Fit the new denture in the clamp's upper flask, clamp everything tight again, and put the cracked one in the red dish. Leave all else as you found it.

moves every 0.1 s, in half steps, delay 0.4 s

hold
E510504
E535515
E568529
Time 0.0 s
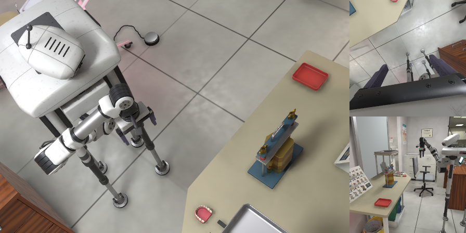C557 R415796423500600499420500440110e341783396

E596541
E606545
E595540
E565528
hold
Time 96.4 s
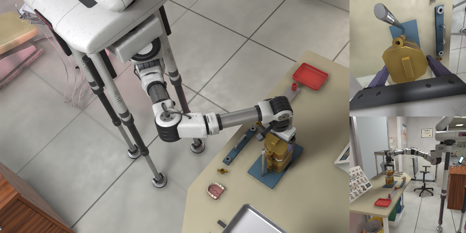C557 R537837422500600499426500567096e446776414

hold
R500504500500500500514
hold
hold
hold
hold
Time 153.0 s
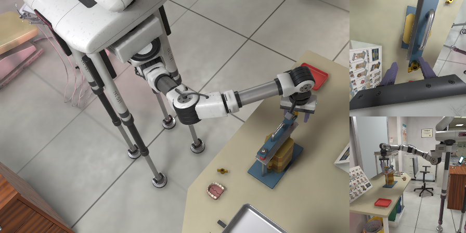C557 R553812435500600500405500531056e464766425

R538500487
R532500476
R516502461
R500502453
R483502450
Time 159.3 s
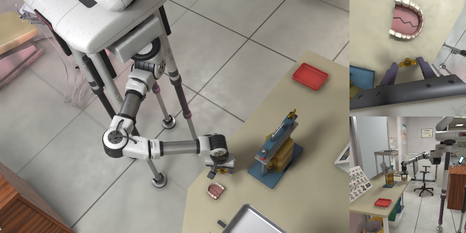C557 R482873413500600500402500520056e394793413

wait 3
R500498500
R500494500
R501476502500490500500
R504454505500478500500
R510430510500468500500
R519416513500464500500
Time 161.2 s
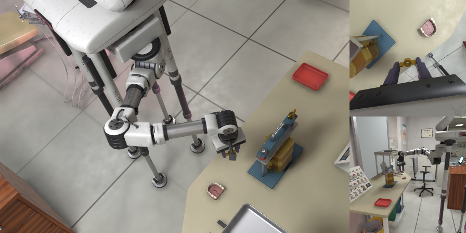C557 R495833416500600500408500461043e406774412

R558426477499460498500
R559432476499460498500
R557448476497460500500
R551466478498460501500
R537488483500460500500
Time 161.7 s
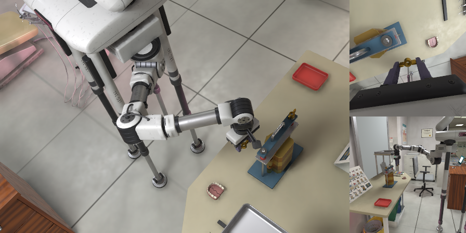C557 R508813412499600501428500431043e421768413

R522506489500462500500
R508512494499470498500
R503510498499480498500
R500504500500490500500
R500502500
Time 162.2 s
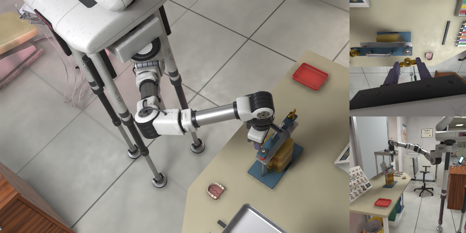C557 R521803407499600500457500410043e434767414

hold
hold
hold
R500504500
R499510498
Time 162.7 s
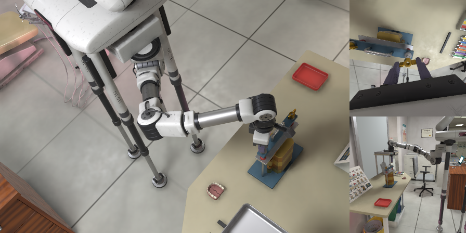C557 R521805406500600500469500405043e434768413

R499526498
R499538498
R499536498
R500522500
R500510500
hold
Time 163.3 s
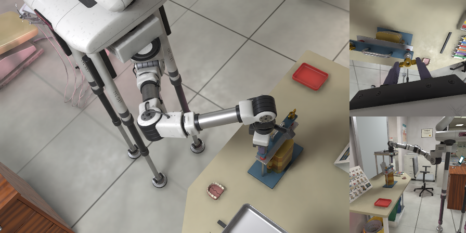C557 R521809406500600500469500405043e433771412

hold
R500504500500544500500
R500504500500588500500
R500504500500610500500
R500504500500612500500
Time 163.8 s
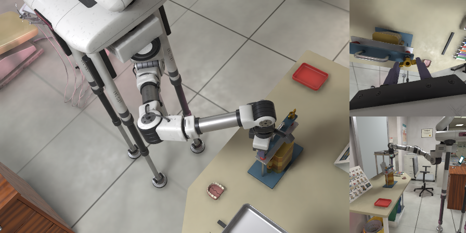C557 R521812405500600500469500405043e433772412

R500504500498612501500
R499504498498614501500
R497504500498614501500
R497504500498606501500
R497500500498568501500
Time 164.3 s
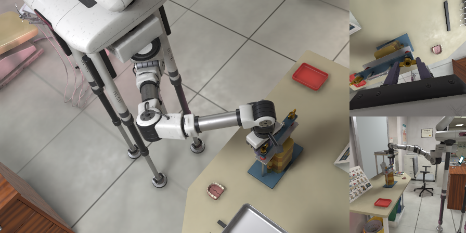C557 R522812406500600500410500456043e432768413

R497494500
hold
hold
R497494500500502500513
hold
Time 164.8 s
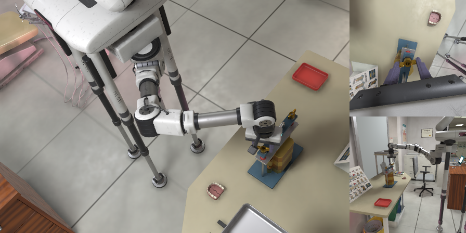C557 R522812406500600500406500533043e432764414

hold
hold
R497494500
hold
R497500492
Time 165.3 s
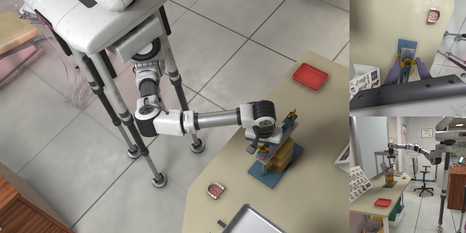C557 R522812406500600500406500534045e432764414

R490498480
R478498477
R461496484
R453496497
R452498508
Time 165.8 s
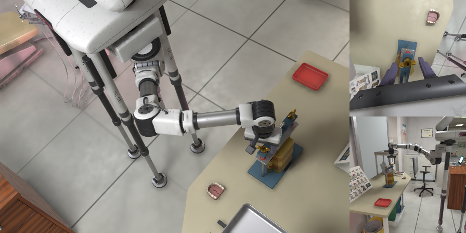C557 R521811404500600500406500534056e431764414

R460500517
R473500525
R492500536
R507500550
R518500549
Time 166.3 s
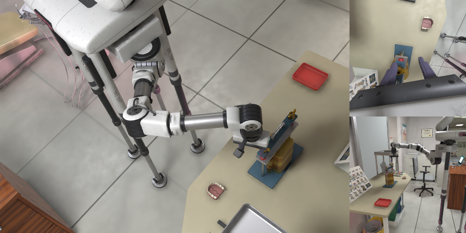C557 R510811403500600500406500534056e420763414

R525500541
R534500522
R540502503
R541502488
R532502479
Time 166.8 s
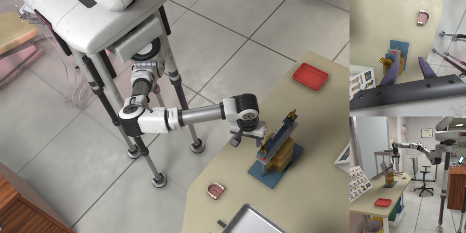C557 R511811414500600500406500534056e421762415

R517500465
R499500451
R484500447e489500498
R474502454
R467500472
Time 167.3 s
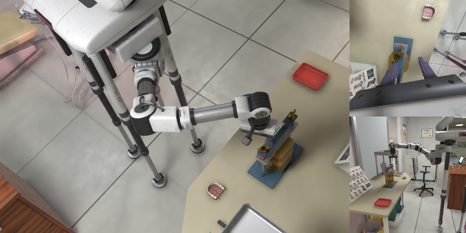C557 R519811411500600500406500534056e429763415

R461500494
R460500510
R465500520
R479500533
R497500547
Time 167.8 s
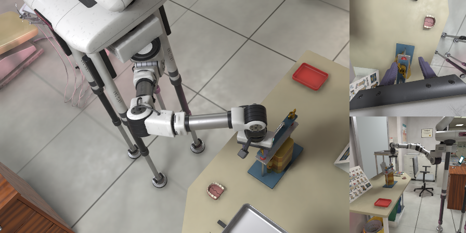C557 R513811402500600500406500534056e423763414

R513500552
R524500547
R531500532
R538500512
R540500493
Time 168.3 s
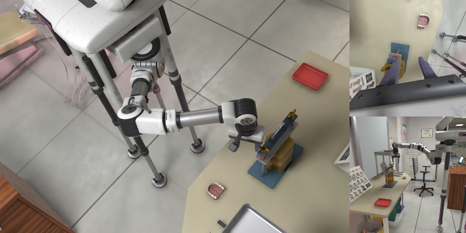C557 R509812411500600499406500535056e419761415

R537500483
R523502471
R506502458
R491502450
R479502451
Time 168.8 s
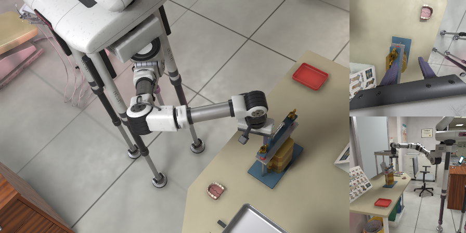C557 R518811413500600500406500535055e428762415

R470502462498500501500
R461500481
R462500503
R462500516
R471500528
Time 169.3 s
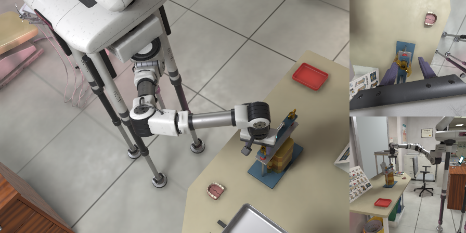C557 R516812403500600500406500534056e427763414

R487498539
R505498548
R519500550
R528500542
R537500523
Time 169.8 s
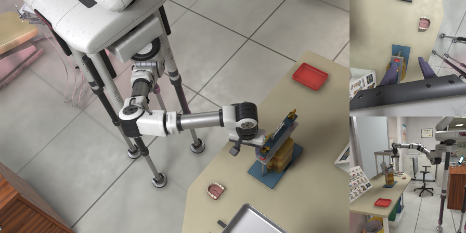C557 R508812407500600499406500534056e418762414

R538500502
R541502488
R531502475
R517502465
R499500454
